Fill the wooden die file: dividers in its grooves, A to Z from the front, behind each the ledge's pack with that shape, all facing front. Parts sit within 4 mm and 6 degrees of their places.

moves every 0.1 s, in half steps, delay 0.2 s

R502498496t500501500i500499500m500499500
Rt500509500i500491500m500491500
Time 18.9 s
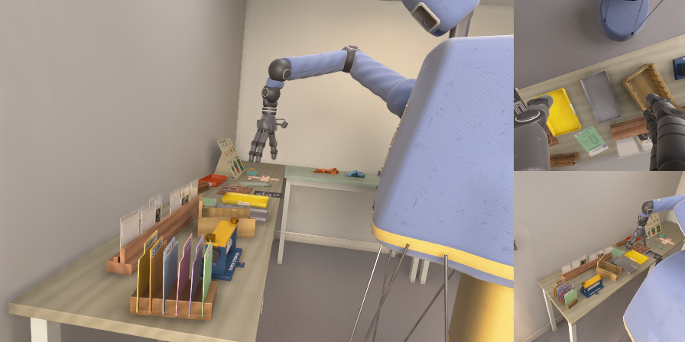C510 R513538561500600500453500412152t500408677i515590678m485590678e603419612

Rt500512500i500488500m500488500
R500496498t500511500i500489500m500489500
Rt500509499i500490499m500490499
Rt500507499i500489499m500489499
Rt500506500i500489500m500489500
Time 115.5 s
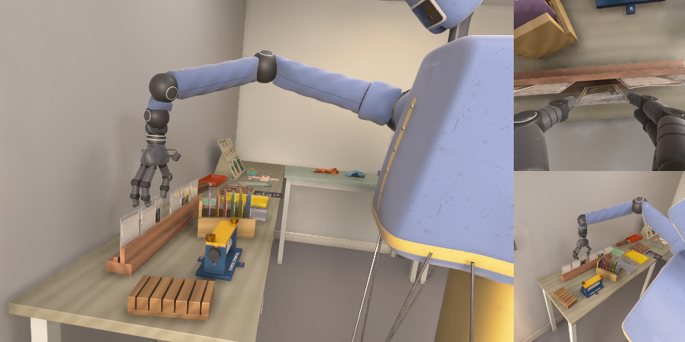C510 R421571489500600500473500404093t500450676i515556678m485574678e505448550

R502466496t500502501i500496500
R502448496t500501501m500502500
R502430498500498500500e510460492
R506410500500494500500
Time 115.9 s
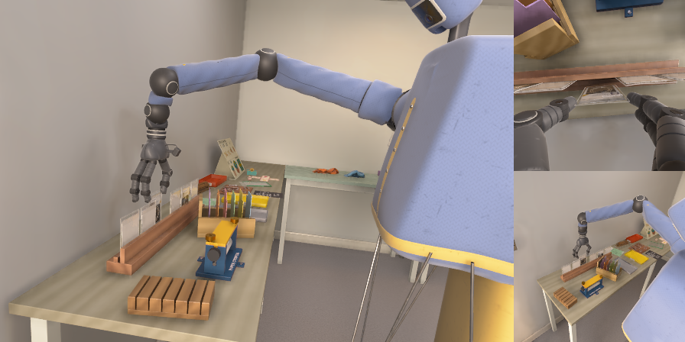C510 R421565488500600500473500404094t500449677i515556678m485576678e507444550

R512396502502492500500
R528396509502490500500e530436505
R544404517500490500500e544416511
R569424527500488498500e557422531
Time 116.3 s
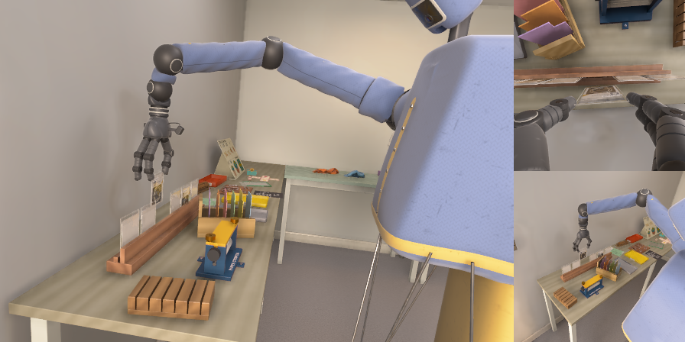C510 R425542490499600500480500402095t500449677i515555678m485577678e513430551

R589444536500486498500e561446555
R605470544500486498500e566470579
R615484552500486498500e570482589
R621494552500486498500e574490589
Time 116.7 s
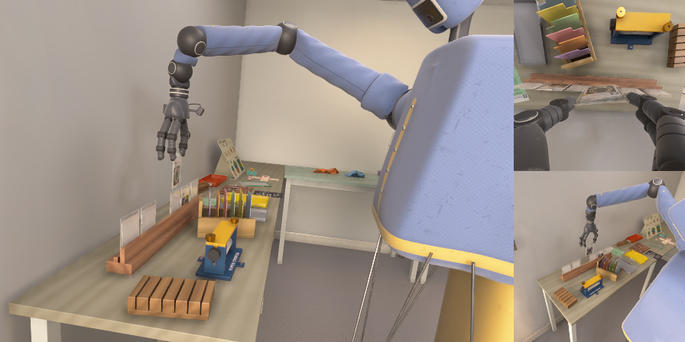C510 R445532499499600500490500401095t500449677i515555678m485577678e527416563

R625498552500488498500e578496588
R623500550500488498500e578500582
R619502548500488498500e578502578
R609506544502490496500e569508569
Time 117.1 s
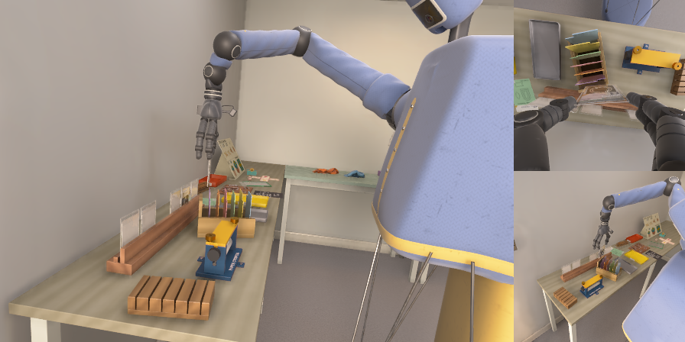C510 R468531509498600500498500400095t500449677i515555678m485577678e545414582

R597510540502492496500e563512561
R579514532500494496500e553516551
R559514525500496498500e539516539
R536512515e525512526
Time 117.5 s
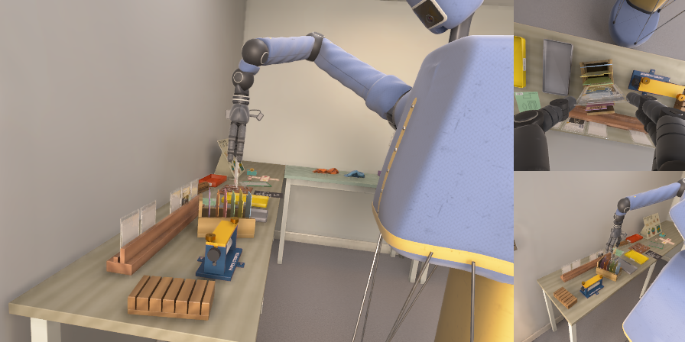C510 R490534519499600500505500400095t500449677i515555678m485577678e560415595

R522508506500498498500
hold
R504498498
hold
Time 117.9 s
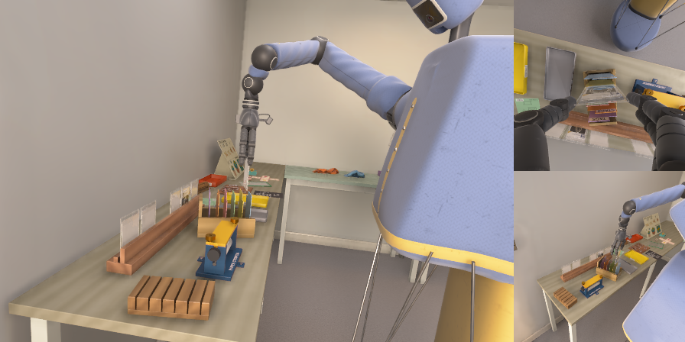C510 R494536521500600500506500400095t500449677i515555678m485577678e563416599

hold
R502504498
R502512498
R504528500502500502500
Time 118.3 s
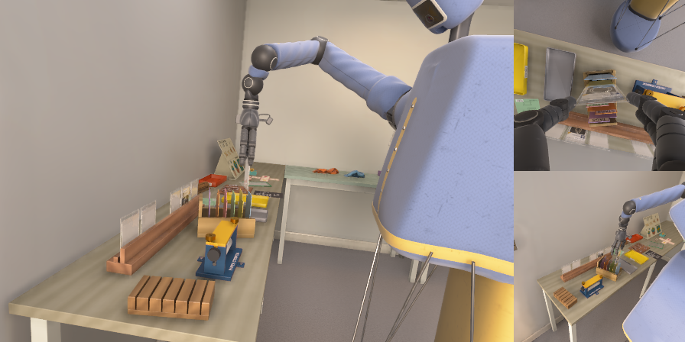C510 R494536521500600500506500400095t500449677i515555678m485577678e563417599

R504544500
R504566500500500502500e480540512
R502580500e476548512
R502584498e472552511
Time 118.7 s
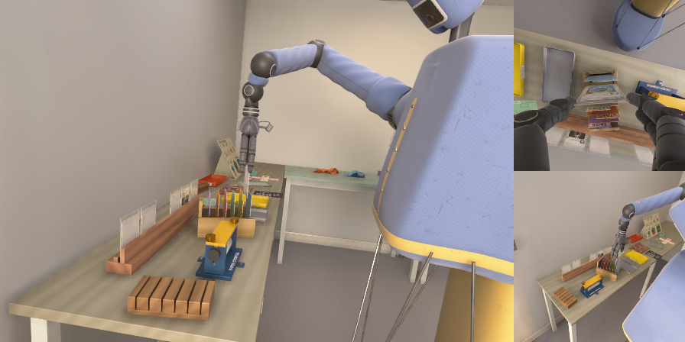C510 R495549522499600500506500400095t500449677i515555678m485577678e560422600

R502576498e474548509
R502554496
R504530496
R504512498
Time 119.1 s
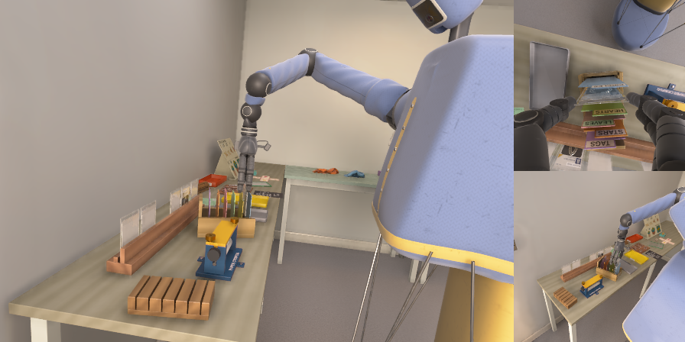C510 R494563522499600500506500400095t500449677i515555678m485577678e553431601

R502502498
hold
hold
R500500498
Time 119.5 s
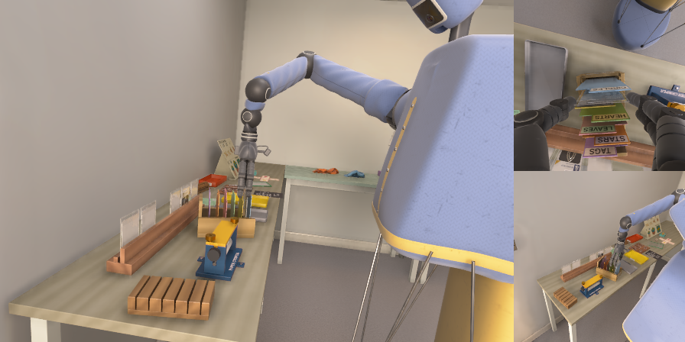C510 R495565522499600500506500400095t500449677i515555678m485577678e553432601

R502504498
R502512496
R502518496
R502526496
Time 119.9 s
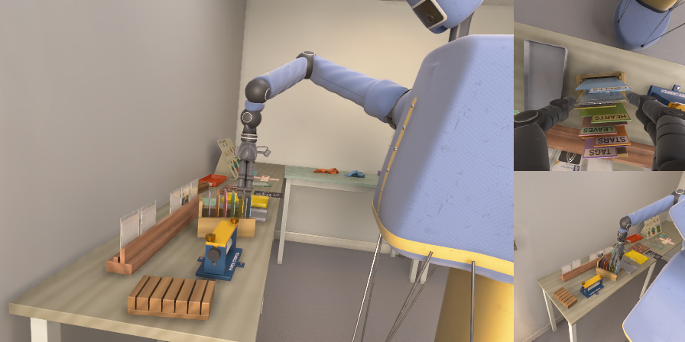C510 R495566522499600500506500400095t500449677i515555678m485577678e552433601

R502530498
R500528498e492518502
R502522498
R502514498
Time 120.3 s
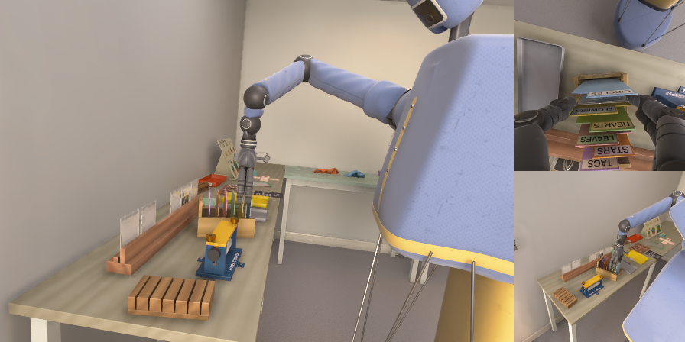C510 R495573522499600500506500400095t500449677i515555678m485577678e550437601

R502508498
hold
R500500496
R500500496
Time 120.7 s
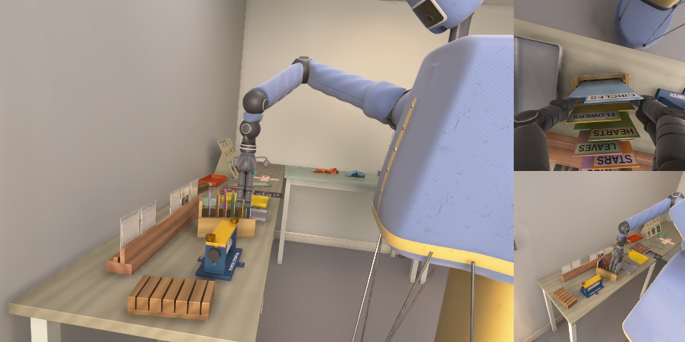C510 R495575522499600500506500400095t500449677i515555678m485577678e549439601

hold
R502498498
hold
Rt500499500i500499500m500501500
hold
R502500498
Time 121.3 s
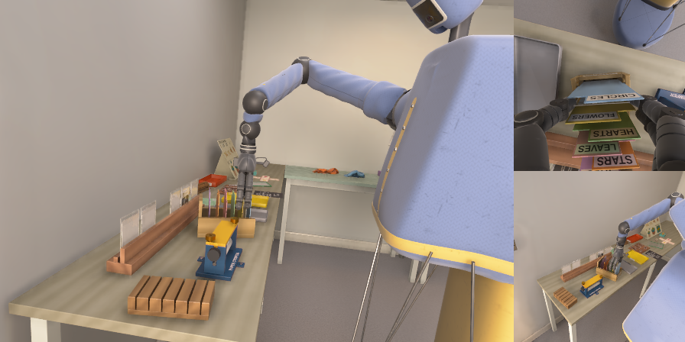C510 R495576522499600500506500400096t500448677i515555678m485577678e549439601

R502502498m500501500
R500502498t500501500
Rm500501500
R502498496
Rt500500499
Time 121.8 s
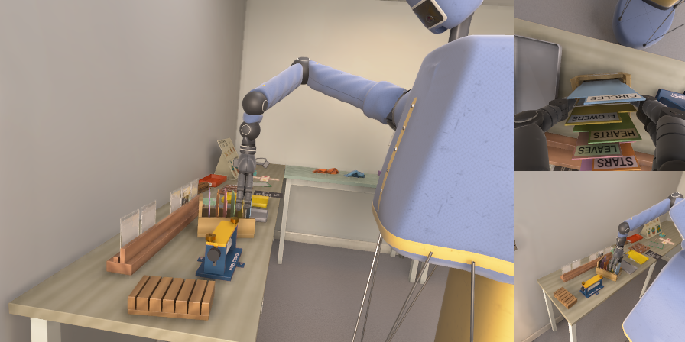C510 R494576522499600500506500400096t500448677i515555678m485578678e549439601

hold
Rt500498500i500500501
Rt500498500i500500501
Ri500500499
Rt500498500i500500499
Rt500499500
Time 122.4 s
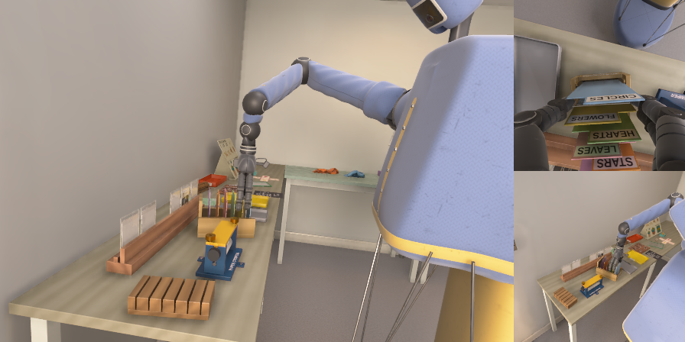C510 R495576521499600500506500400099t500446677i515556679m485578678e549439601

Rt500498500
Rt500498500
Rt500498500
Rt500498500
Rt500498500
Rt500498500
Rt500498500
Rt500498500
Rt500498500
R502498494t500497500
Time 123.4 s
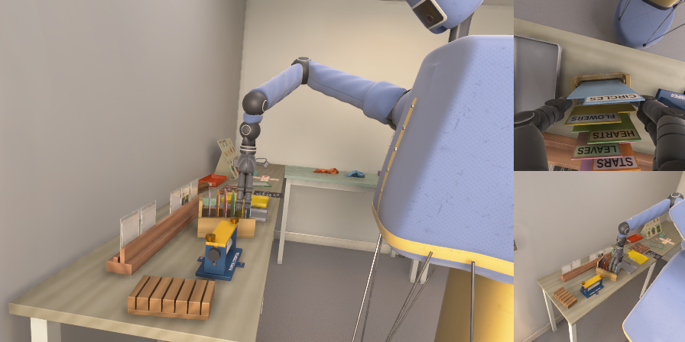C510 R495576521499600500506500400104t500441677i515555678m485578678e549439601

R502494490
R502474492t500497500
R502454496t500497500
R504446498e522470504
R504450498500502500500t500497500e520470500
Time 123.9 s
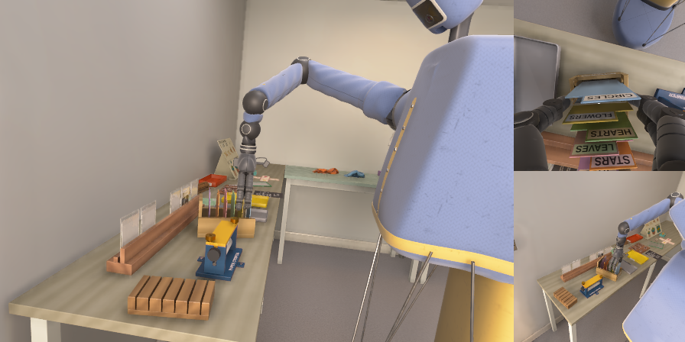C510 R495573520499600500506500400107t500438677i515555678m485578678e550437601

R502466496e512484500
R500484496
hold
hold
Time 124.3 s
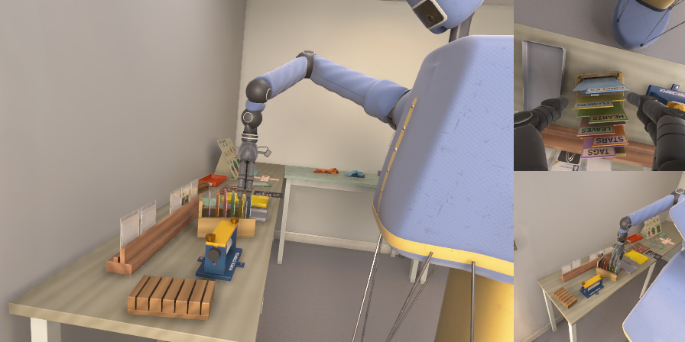C510 R495565520499600500505500400110t500434677i515555678m485578678e552432600

R502498498
hold
R502494498t500503500i500503500m500496500
R502476498t500504500m500488500
R498460494500494500500i500503500
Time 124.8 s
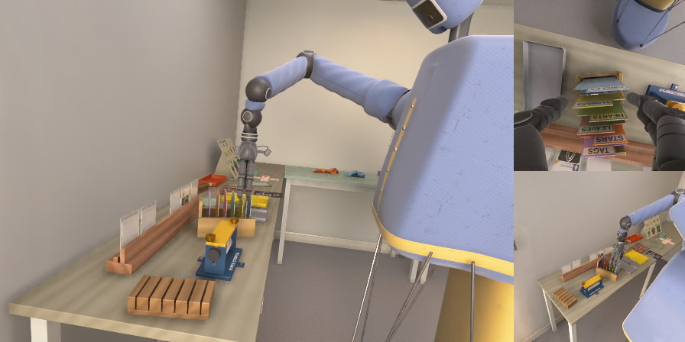C510 R495564521499600500505500400110t500435677i515556678m485578678e553432601

R484456482500476500500m500489500
R467464469502458500500m500490500e477474468
R451478457502440500500m500495500e459476455
R441490451502430498500t500496500m500495500e449484449
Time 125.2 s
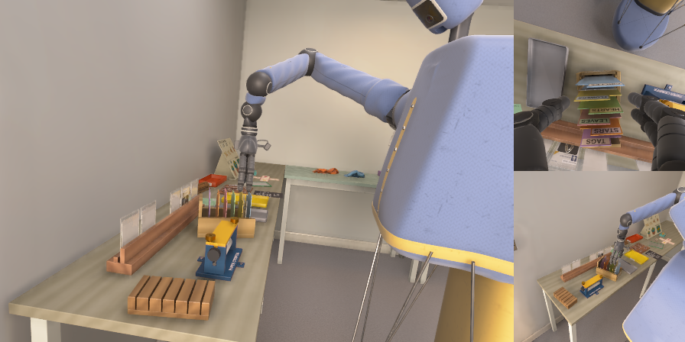C510 R492557519498600499517500401101t500438677i515558678m485565678e552427597

R441498451500426498500t500501500i500498500m500499500e447492447
R441498451500426500500t500506500i500495500m500496500e451492447
R441496451500426502500t500503500i500499500m500499500e453490445
R441496449500426502500t500506500i500497500m500495500e453490443
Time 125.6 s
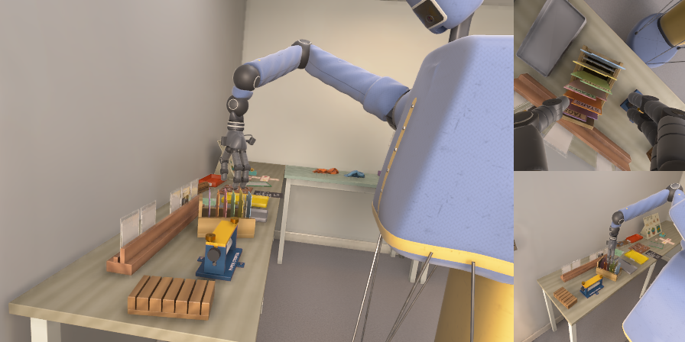C510 R480556509500600500564500423100t500437677i515558678m485560678e540423585

R441496449500426502500t500499500i500503500m500500499e453490439
R441498449500426500500m500501500e455492437
R441498447500424502500m500502500e457492435
R441498449500424502500e461492433
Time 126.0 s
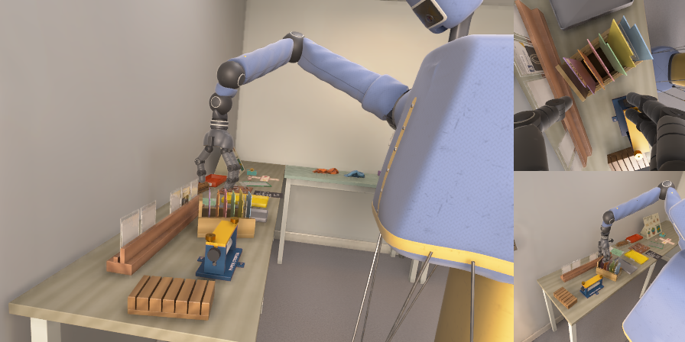C510 R467556499500600500595500468093t500442677i515556678m485557678e530420570

R441496451500426502500e463490431
R441496451500426502500e463492429
R441496449500424502500e464492425
R441498449500426502500e465500429
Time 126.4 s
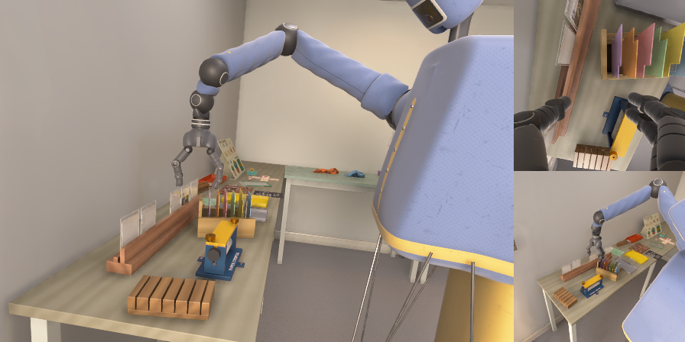C510 R453556488501600500597499524096t500440677i515558678m485559678e522417555

R441496449500426502500e463522445
R441498451500426502500e463522443
R441504451500426502500e465516431
R445508451500430502500e463528441
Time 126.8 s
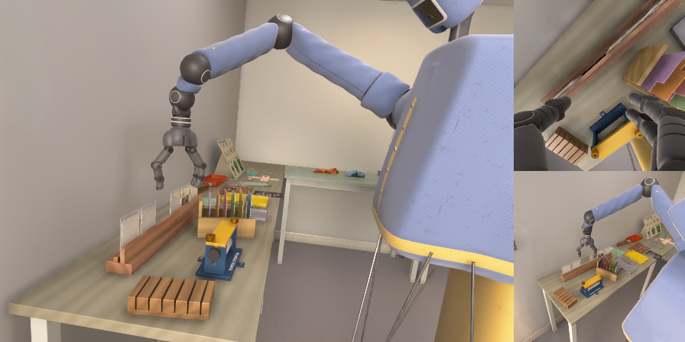C510 R440556478501600500569499572096t500440677i515558678m485559678e514418540

R461524463500448502500e465542463
R476536478500468502500e473538475
R490528492500484502500e484526486
R498510496
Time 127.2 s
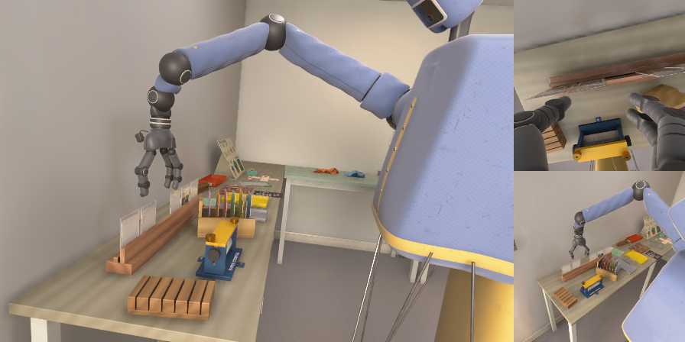C510 R429560469500600500531500595096t500440677i515558678m485559678e508424530

R502498496
hold
hold
hold
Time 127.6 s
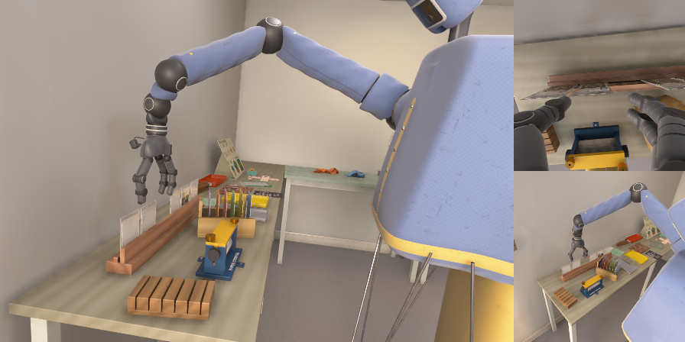C510 R428563469500600500527500596096t500440677i515558678m485559678e507425530

R498506496
R494514494
R496516494
R500510496
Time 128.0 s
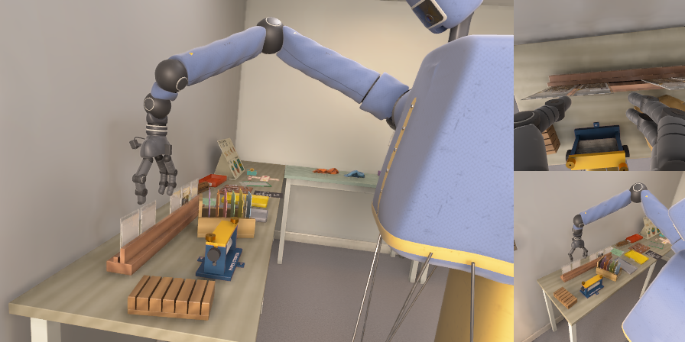C510 R428564468500600500527500596096t500440677i515558678m485559678e507426529

R504504504
R506500512
R504500516
R504500514e496518516
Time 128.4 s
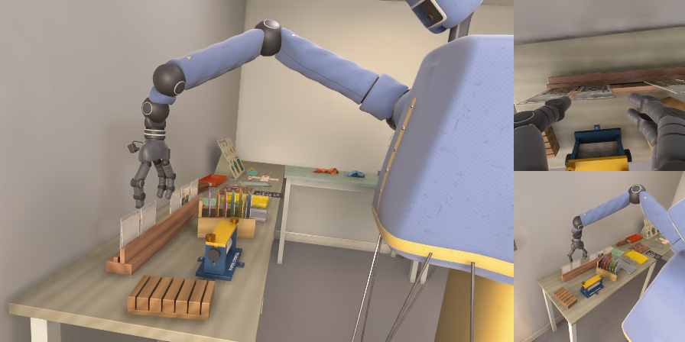C510 R428566469500600500527500596096t500440677i515558678m485559678e507427530

R504500514e494524520
R502498512e494524518
R502496500
R500494484t500500499
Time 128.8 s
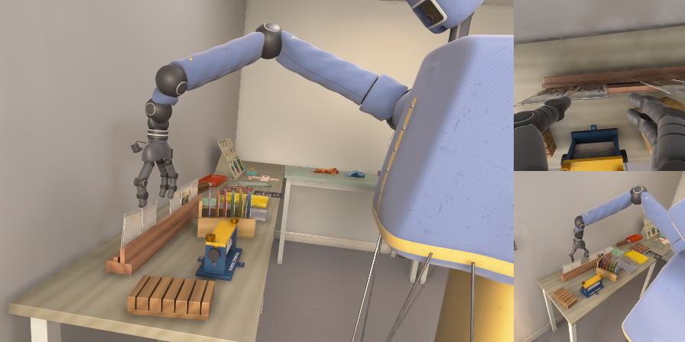C510 R428566472500600500527500596097t500440677i515558678m485559678e507430535

R500494484
R500496490
hold
Rt500500501
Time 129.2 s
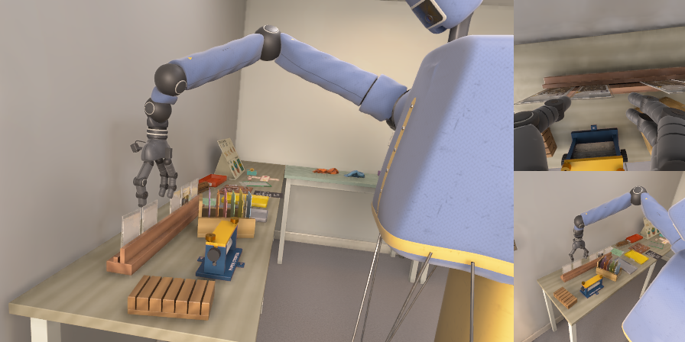C510 R428565471500600500527500596096t500440676i515558678m485559678e506430534

hold
hold
hold
R500494492
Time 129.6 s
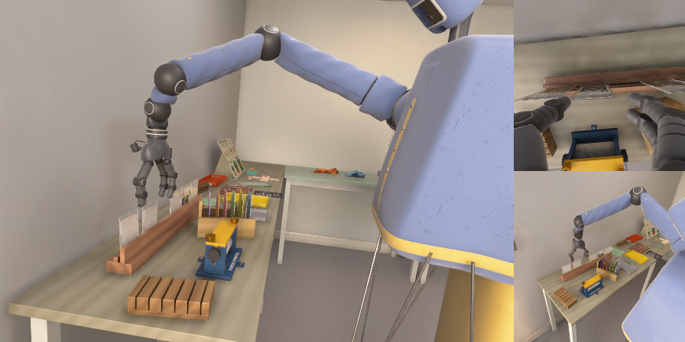C510 R428566471500600500527500596097t500440677i515558678m485559678e506430534

R500492488
R500500490500498500500
R502508496
R504508506
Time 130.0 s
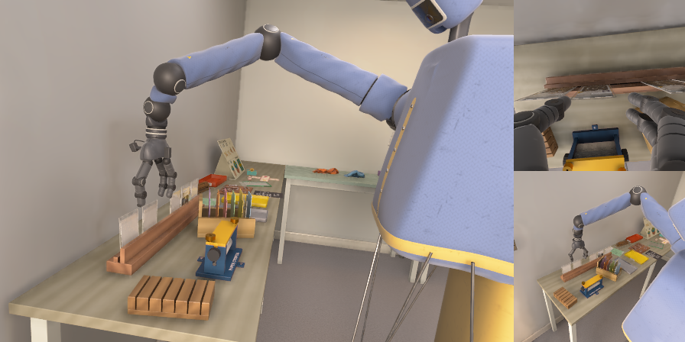C510 R427565469500600500527500596096t500440677i515558678m485559678e506430533

R504502514
R504498518
R504498516
R502494500
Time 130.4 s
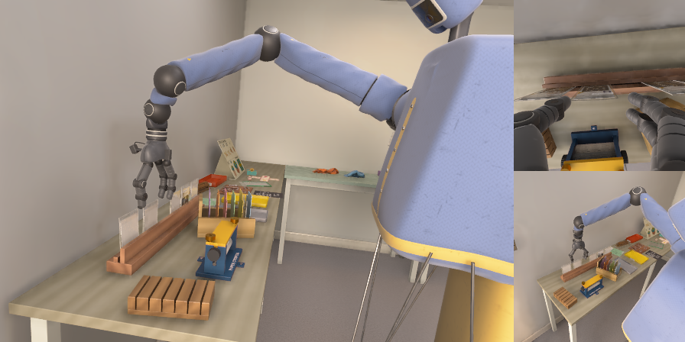C510 R428567472500600500526500597097t500440677i515558678m485559678e506430535

R500490484t500500499
R498490482
hold
hold
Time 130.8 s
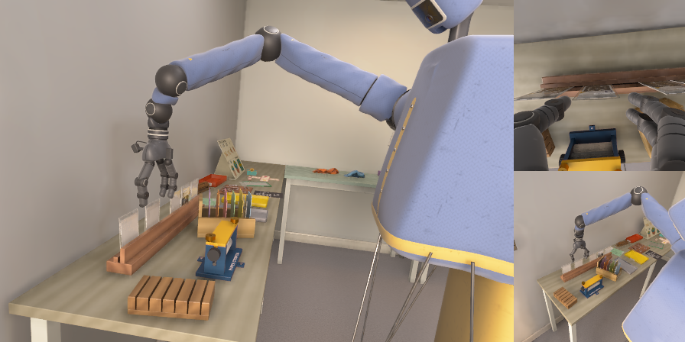C510 R428566471500600500526500597096t500440677i515558678m485559678e506430534

hold
hold
R502508496t500500501
R504520494
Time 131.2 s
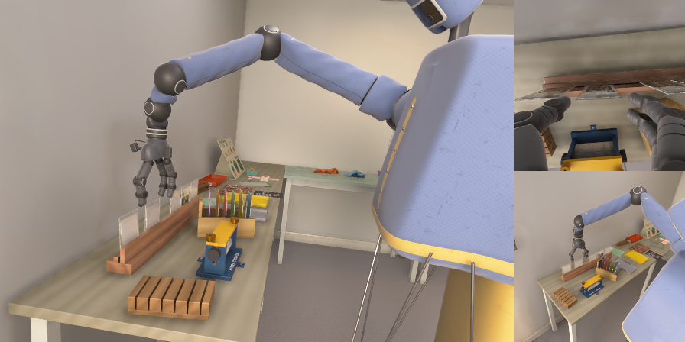C510 R428565471500600500526500597096t500440676i515558678m485559678e506430534

R504524494500502498500
R502520496
R502510498
R502504498
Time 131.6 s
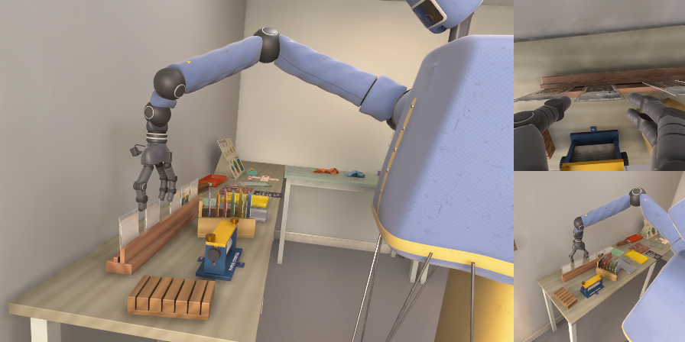C510 R428570471501600500527500596097t500440677i515558678m485559678e505433534

hold
hold
hold
Rt500506500i500496500m500506499
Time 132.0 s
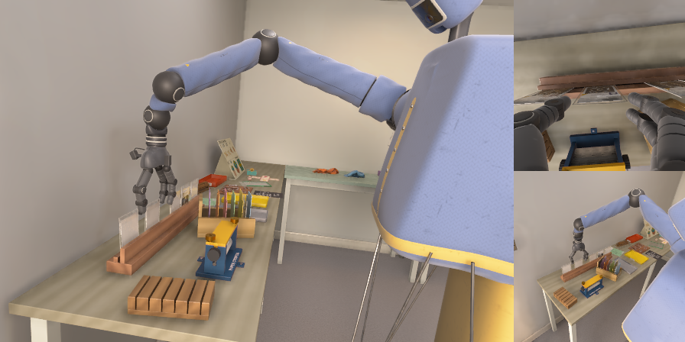C510 R428571471501600500527500596096t500440677i515558678m485559678e504434534

hold
Rt500506500
Rt500504500m500504500
hold
hold
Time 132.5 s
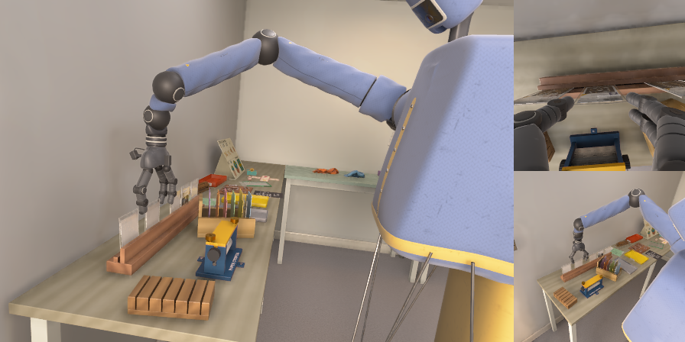C510 R428571471501600500527500596091t500446677i515555678m485565677e504434534

Rt500502499m500502500
Rm500502500
Rt500502499m500502500
Rt500503499i500499500m500502500
Rt500504500i500498500
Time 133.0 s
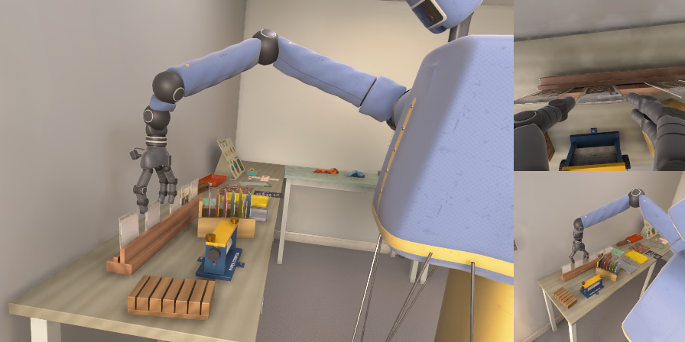C510 R428571471501600500527500596091t500448676i515555678m485568677e504434534

Rm500502500
R502496498t500502501
R502494498t500501501
R502490498t500500501m500501500
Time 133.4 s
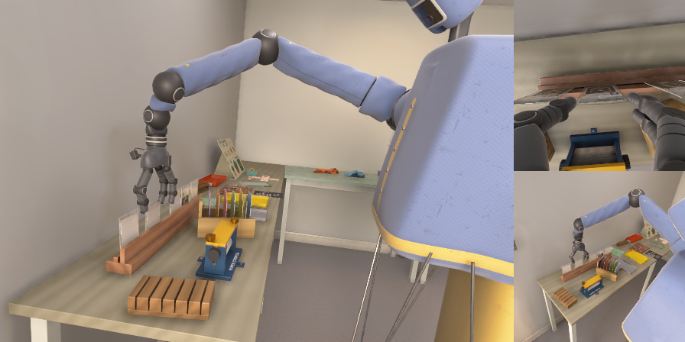C510 R428571471501600500527500596091t500449676i515556678m485569678e504434534

R502482498i500497500
R502470496m500501500
R502454496502502500500t500501499
R502440498502508500500
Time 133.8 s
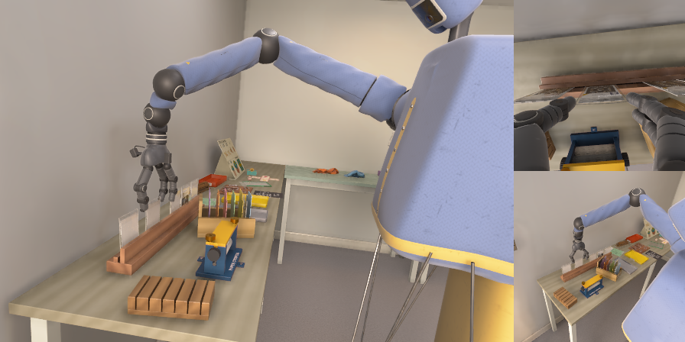C510 R428568471501600500527500596092t500448677i515555678m485570678e505432534

R502428496500520500500
R502422498500530500500
R504420500500542500500
R508422502500554500500
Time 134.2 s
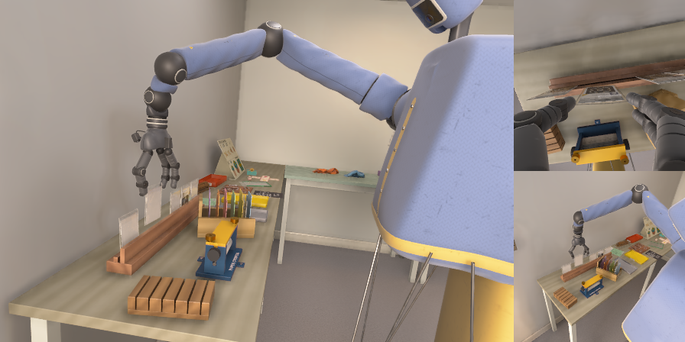C510 R428553471500600500540500592092t500448676i515555678m485570678e509425535

R512428506500564500500e514482516
R518438512500568500500
R528450517500570498500
R537460527500570498500
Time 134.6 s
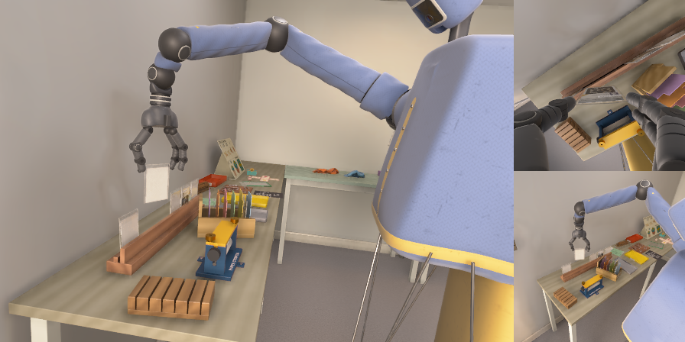C510 R430538472500600500576501565092t500448676i515555678m485570678e513420540

R545472533502570500500e523500550
R551480539502570500500e533480545
R559486543500570498500e537482551
R563490547500570498500e535500565
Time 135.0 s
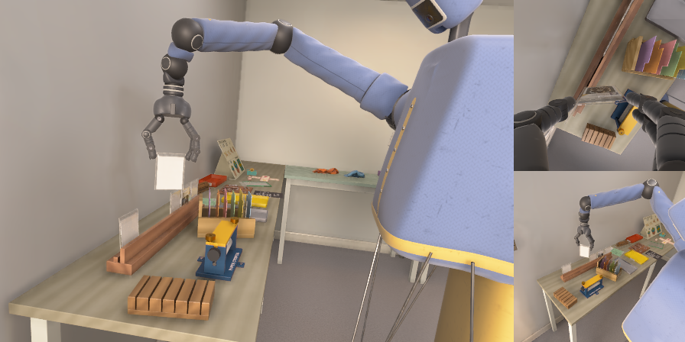C510 R439532480499600500598501518092t500448676i515555678m485570678e519418551

R565498551500570500500e539498563
R563498553500570500500e545488557
R565496549500570498500e543496559
R567498549500570498500e541512565
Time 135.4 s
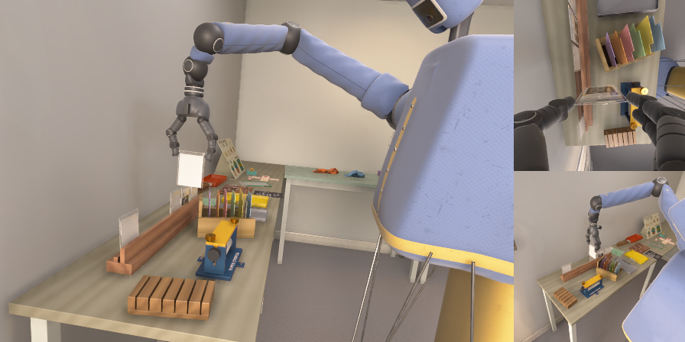C510 R453531491499600500594501466092t500448676i515555678m485570678e530415565

R565498551500570498500e545512565
R567498553500570498500e553490551
R567498551500570498500e555488549
R567500549500568498500e553506557
